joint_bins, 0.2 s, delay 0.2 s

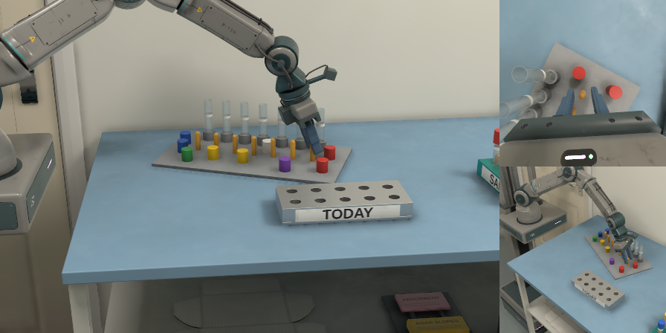R joints -24 56 -24 72 33 38 -21, 758 130 897, 33 8 -94, 19 -98 -1, 32. Torso joints 532. Base. Camera 501 -1449 1492, 7 92 -38, 100 -8 -1

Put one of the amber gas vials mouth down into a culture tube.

128 128 128 128 128 128 128 21 128 128 128 128
